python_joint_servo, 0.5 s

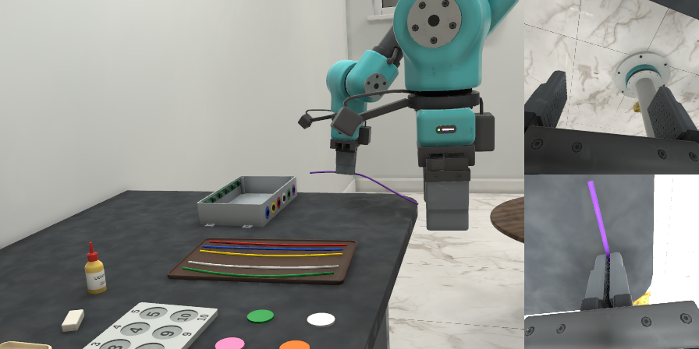R joints -4 50 93 -36 37 38, 712 -228 71, 10 -1 -100, -10 -99 0, 3. L joints 10 26 114 -31 41 14, 541 409 170, 0 0 -100, 0 -100 0, 94. Camera 573 1047 350, 24 -95 -21, -97 -23 -8
right.servo_j([-0.066, 0.881, 1.632, -0.631, 0.648, 0.663])
right.gripper.move(0.003)
left.servo_j([0.168, 0.449, 1.990, -0.540, 0.715, 0.246])
left.gripper.move(0.094)

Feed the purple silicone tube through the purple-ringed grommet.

right.servo_j([-0.040, 0.958, 1.536, -0.629, 0.651, 0.626])
right.gripper.move(0.000)
